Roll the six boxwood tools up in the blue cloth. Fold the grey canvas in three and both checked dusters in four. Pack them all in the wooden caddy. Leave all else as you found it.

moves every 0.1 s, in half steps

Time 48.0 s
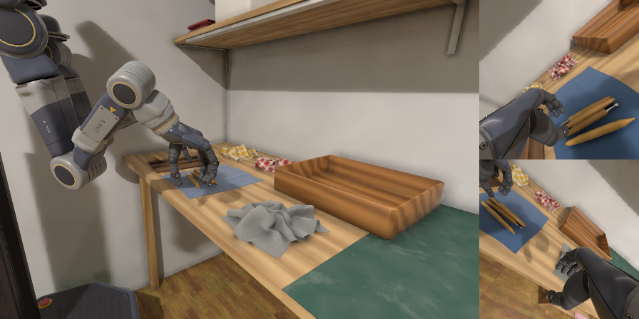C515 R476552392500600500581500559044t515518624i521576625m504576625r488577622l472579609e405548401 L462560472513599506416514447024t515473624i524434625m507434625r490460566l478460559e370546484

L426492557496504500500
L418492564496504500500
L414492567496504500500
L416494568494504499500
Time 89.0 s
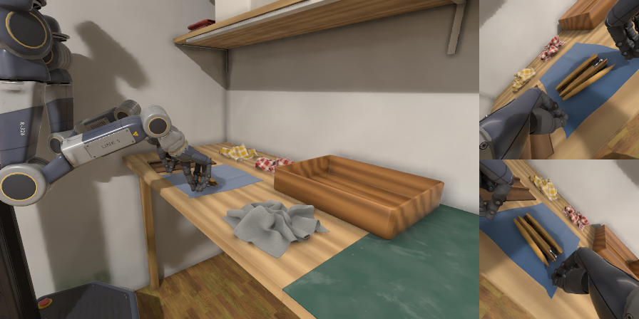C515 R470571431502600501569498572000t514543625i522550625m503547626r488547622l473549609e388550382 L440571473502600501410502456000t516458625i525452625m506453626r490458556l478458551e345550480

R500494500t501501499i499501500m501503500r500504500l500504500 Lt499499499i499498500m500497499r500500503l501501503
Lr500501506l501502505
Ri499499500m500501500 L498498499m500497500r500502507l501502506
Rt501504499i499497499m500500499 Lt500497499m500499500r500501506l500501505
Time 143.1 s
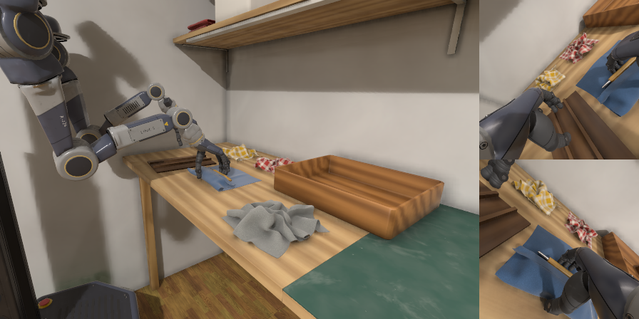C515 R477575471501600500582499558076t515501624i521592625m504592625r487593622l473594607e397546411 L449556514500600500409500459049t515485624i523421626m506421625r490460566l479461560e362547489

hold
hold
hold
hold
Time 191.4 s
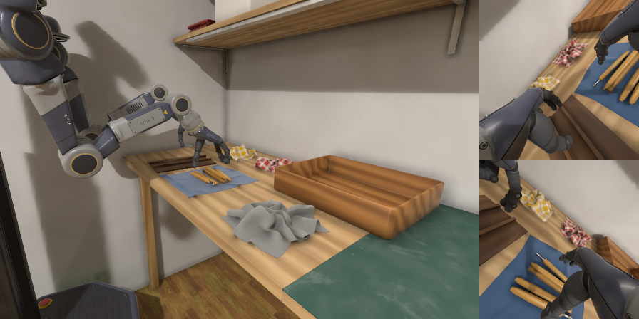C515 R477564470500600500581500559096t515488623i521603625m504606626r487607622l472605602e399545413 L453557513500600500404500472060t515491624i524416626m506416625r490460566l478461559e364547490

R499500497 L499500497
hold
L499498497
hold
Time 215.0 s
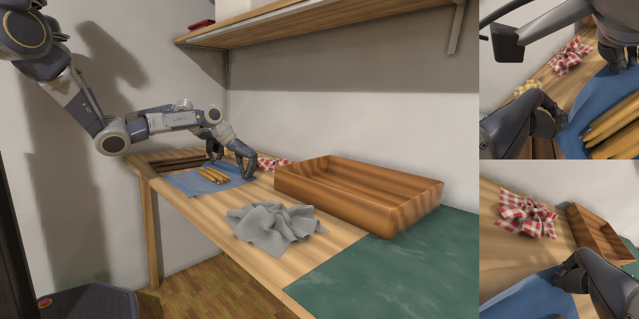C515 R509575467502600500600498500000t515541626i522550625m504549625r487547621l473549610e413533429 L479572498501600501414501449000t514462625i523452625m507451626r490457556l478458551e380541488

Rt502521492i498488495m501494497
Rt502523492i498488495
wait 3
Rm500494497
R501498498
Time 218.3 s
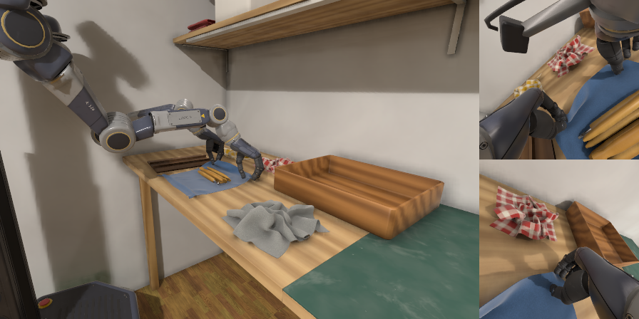C515 R511575467499600500600501500019t515530625i521564625m504564625r488565622l473566609e416531430 L479572498501600501414501449000t514462625i523452625m507451626r490457556l478458551e380541488

R494500499t500505500i500496500m500495500r500495500l500495500
R494500499t500505500i500496500m500495500r500495500l500495500
R494500499t499505500i500496500m500495500r500495500l500495500
R494500499t499505500i500496500m500495500r500495500l500495500
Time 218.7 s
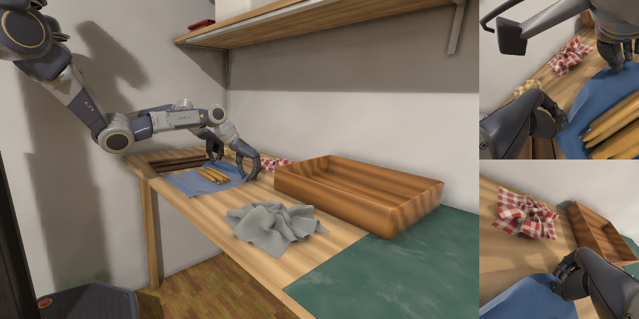C515 R510575467499600500600501500010t516534625i521560625m504559625r488559622l473561609e415532430 L479572498501600501414501449000t514462625i523452625m507451626r490457556l478458551e380541488

R494500499t500506500i500496500m500495500r500495500l500495500
R494500499t500506500i500496500m500495500r500495500l500495500
R495500497t500506500i500495500m500495500r500495500l500495500
R495500497t500507499i500495500m500495500r500494500l500495500
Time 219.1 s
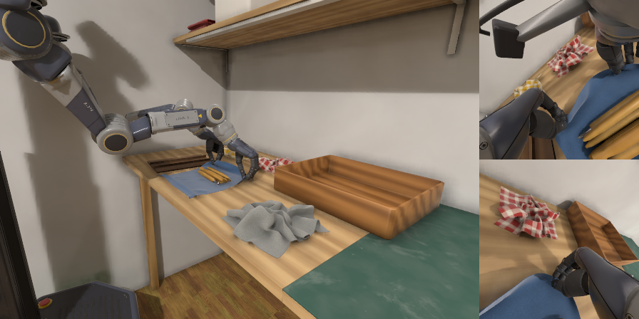C515 R509575467499600500600501500000t515540625i521555625m504552626r488552622l473554609e414532429 L479572498501600501414501449000t514462625i523452625m507451626r490457556l478458551e380541488

R495500497t500507499i500495500m500495500r500494500l500495500
Rt500507499i500493499m500495499
Rt500504499i500495499m500498499
R496502500t500511497i499493498m500496498
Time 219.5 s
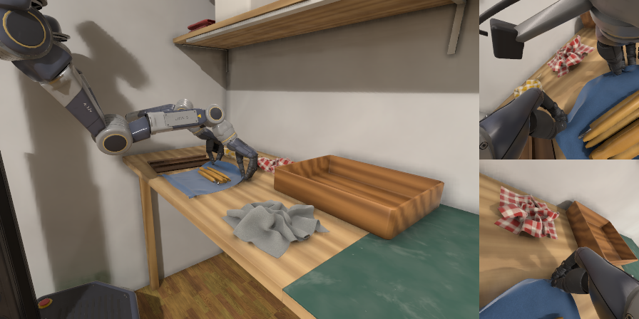C515 R509575467499600500600501500000t515540626i521553626m504550627r488547622l472549609e414533429 L479572498501600501414501449000t514462625i523452625m507451626r490457556l478458551e380541488

Rt501518494i499489496m500493497
Rt501521493i499487496m501492497
hold
Rt501521493
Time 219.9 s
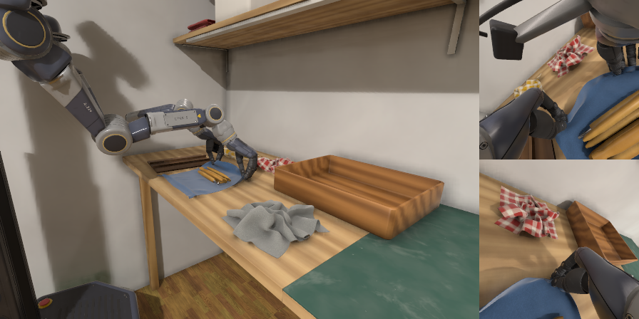C515 R509575467499600500600501500000t516541626i523552626m504549627r488547622l473549609e414533429 L479572498501600501414501449000t514462625i523452625m507451626r490457556l478458551e380541488

R498502499
R498500499500496500500t501524491i497487495m500492496
R496498498501492498500 L498498499500502500500
R495494496501488498500 L496496498501506498500
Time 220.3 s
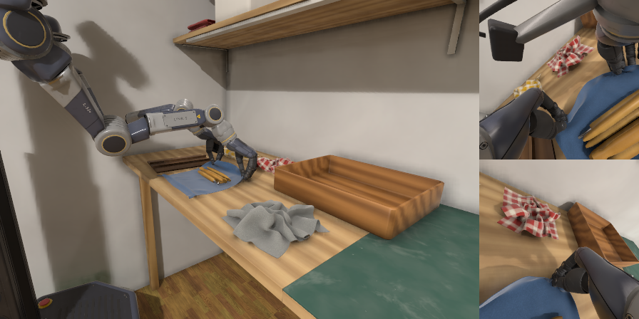C515 R508575467500600500600500504000t515541626i521552626m503549627r488546622l473549609e413533429 L479571498501600500414501450000t514462625i523452625m507451626r490457556l478458551e379541488

R495490496499484497500t502524491 L495494497502508496500
R495488496500482496500 L495494496501508498500
R494490495502480496500 L497494496501508498500
R495488493502480496500 L497494496502508496500
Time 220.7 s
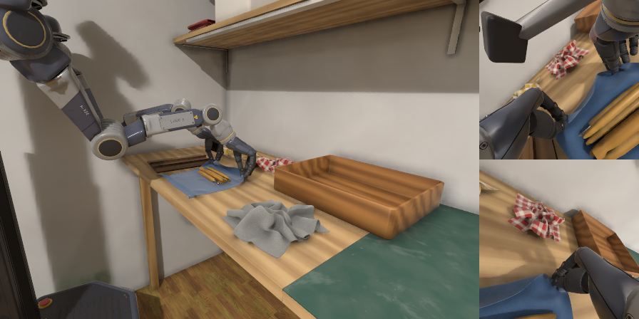C515 R508573466502600500599498516000t514541626i521552626m503549627r488546622l473549609e412536426 L479571497503600501411503454000t514462625i523452625m507451626r490457556l478458551e378542488

R495488493502478496500 L495494497502506496500
R495488493502478496500 L495494497502506496500
R493488492500478496500 L495494496502506496500
R493490492500478496500 L494494495502504496500
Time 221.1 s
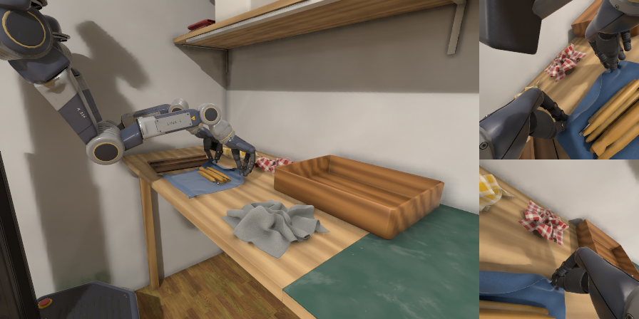C515 R507570464505600501594495533000t514541626i521552626m503549627r488546622l473549609e411538423 L478570497506600502409506459000t514462625i523452625m507451626r490457556l478458551e376543488

R492490489503478495500 L494494495503502495500
R490488488505476494500 L492494494503502495500
R489486490505472494500 L490492493503502493500
R488488488504470491500 L488492492504500491500
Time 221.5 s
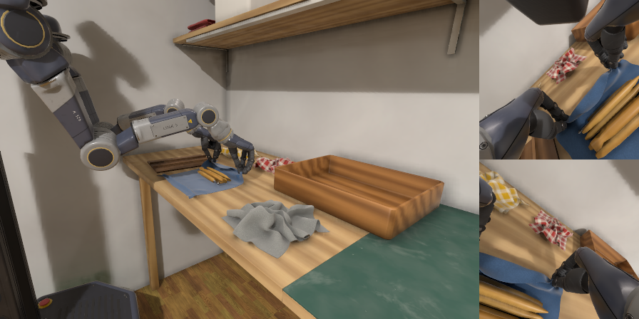C515 R505568463509599505586490550000t514541626i521552626m503549627r488546622l473549609e410541418 L477568496510599504409511460000t514462625i523452625m507451626r490457556l478458551e373544487

R487490485504472491500e494512481 L486494491504500491500
R486490487506474492500 L488492492504502491500
R486490487509476491500 L488494492504502491500
R487492485509480491500 L486496491504500491500
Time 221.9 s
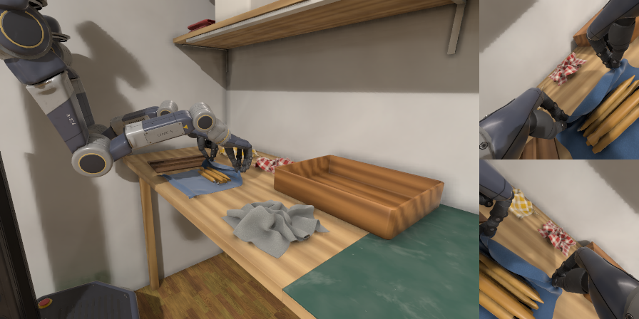C515 R502566460515598513572480567000t514541626i520551626m503549627r488546622l473549609e408544413 L475567494518598508410520462000t514462625i523452625m507451626r490457556l478458551e368547486

R486494487508486493500 L486498491504500491500
R484498488508490493500 L486498491504500491500
R485498486508494493500 L486498491504500491500
R485500486509498491500 L486500491503498488500
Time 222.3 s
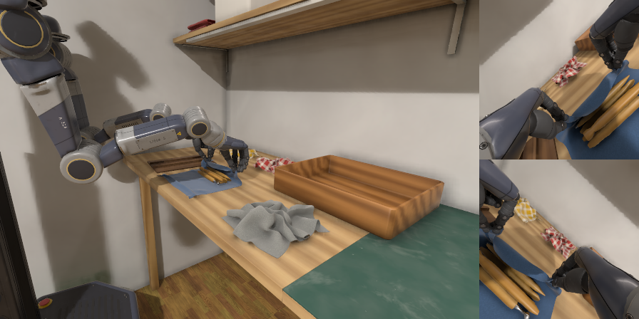C515 R500565457518596519566474570000t514541626i520551626m503549627r488546622l473549609e404546407 L472567492524596510411526462000t514462625i523452625m507451626r490457556l478458551e362548484

R482500487511500492500 L485500490506498487500
R480500486511500492500 L483500489506498487500
R482500487509498491500 L485500490505498489500
R484500488509498491500 L485500490505498489500
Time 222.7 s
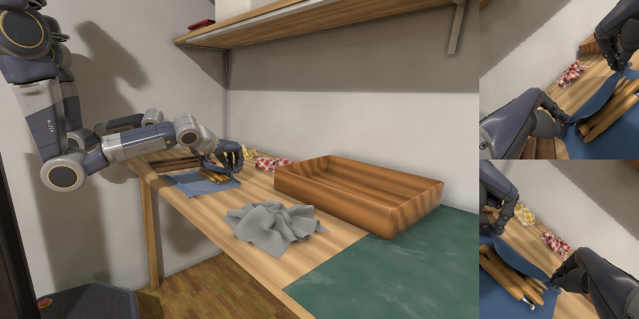C515 R496565455525593527563463568000t514541626i520551626m503549627r488546622l473549609e399549400 L469567490533593515415537462000t514462625i523452625m507451626r490457556l478458551e355550483

R484500488508500493500 L486500491505498489500
R486500489507500495500 L488500492504498491500
R489498490507500495500 L490498493503498493500
R492498494504500495500 L491500496503498495500
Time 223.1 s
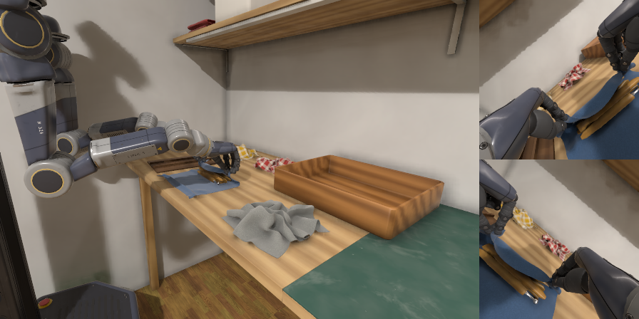C515 R494565452530590532562456566000t514541626i520551626m503549627r488546622l473549609e394550393 L467567489539590518418543462000t514462625i523452625m507451626r490457556l478458551e350550481

hold
hold
hold
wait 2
L498498499
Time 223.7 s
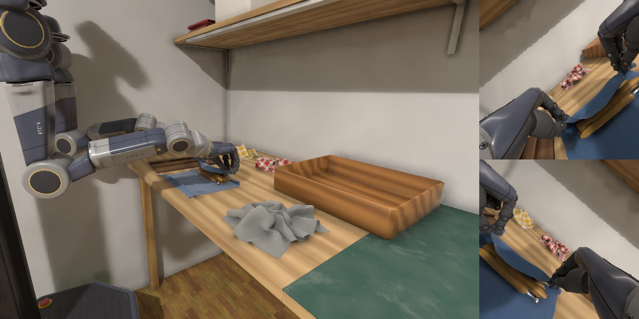C515 R493565453530590532561456566000t514541626i520551626m503549627r488546622l473549609e394550392 L467567489540590519419544462000t514462625i523452625m507451626r490457556l478458551e349550481

hold
hold
hold
hold
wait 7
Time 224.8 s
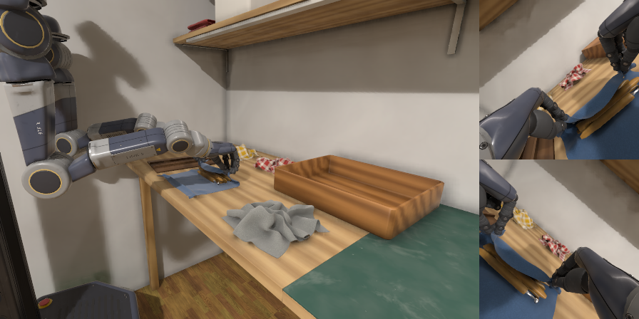C515 R493565453530590532561456566000t514541626i520551626m503549627r488546622l473549609e394550392 L467567488540590519419544462000t514462625i523452625m507451626r490457556l478458551e349550481

hold
hold
hold
hold
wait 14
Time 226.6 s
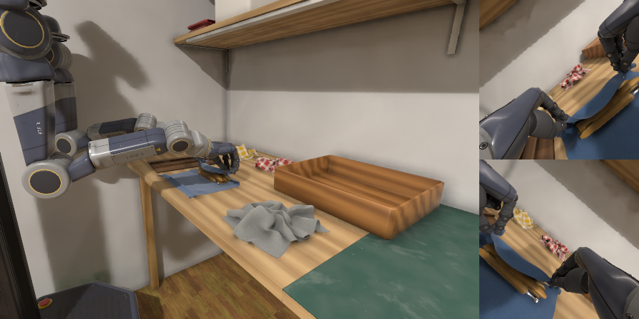C515 R493565453530590532561456566000t514541626i520551626m503549627r488546622l473549609e394550392 L467567488540590519419544462000t514462625i523452625m507451626r490457556l478458551e349550481

hold
hold
hold
hold
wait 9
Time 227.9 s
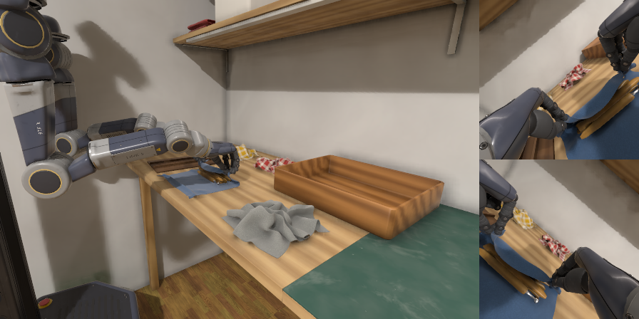C515 R493565453530590532561456566000t514541626i520551626m503549627r488546622l473549609e394550392 L467567488540590519419544462000t514462625i523452625m507451626r490457556l478458551e349550481

hold
hold
hold
hold
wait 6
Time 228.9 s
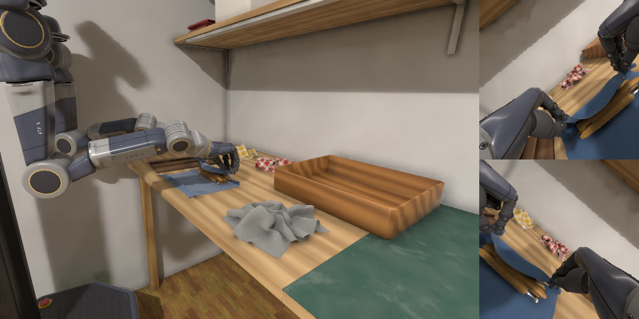C515 R493565453530590532561456566000t514541626i520551626m503549627r488546622l473549609e394550392 L467567488540590519419544462000t514462625i523452625m507451626r490457556l478458551e349550481

hold
R494500495502500496500 L495500497502500496500
R489502490504500495500 L491502496503500495500
R486504489505500494500 L487504494503498493500
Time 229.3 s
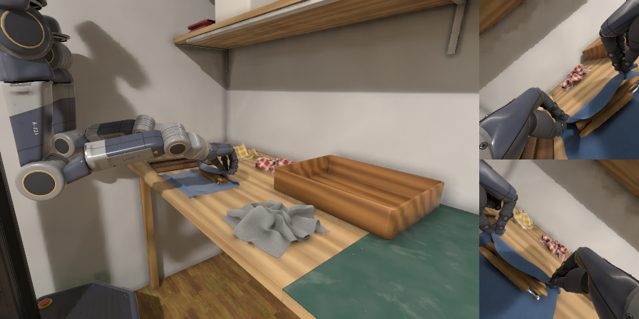C515 R492566451532588534561453564000t514541626i520551626m503549627r488546622l473549609e392550390 L466567488542589520420546462000t514462625i523452625m507451626r490457556l478458551e348550481

R485504490505502494500 L486504493503498493500
R485504490507502495500 L486506493503498493500
R486504489507502495500 L487506496503498493500
R487506489504502495500 L487506494503498495500
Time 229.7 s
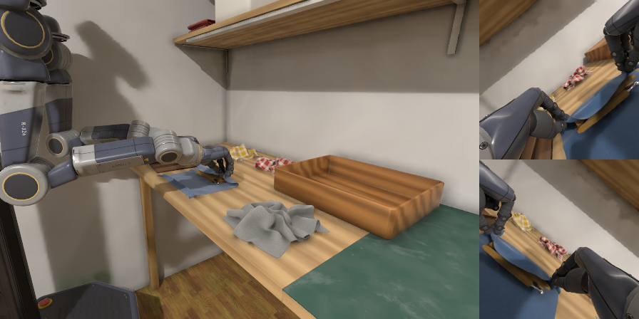C515 R490567450536586537560448562000t514541626i520551626m503549627r488546622l473549609e388550383 L464568487546586522423551462000t514462625i523452625m507451626r490457556l478458551e343551480

R488508492 L489506495503500495500
R488508492502500496500 L489506495503500495500
R488508492504502495500 L488508497502498496500
R488510492 L491506496502498496500
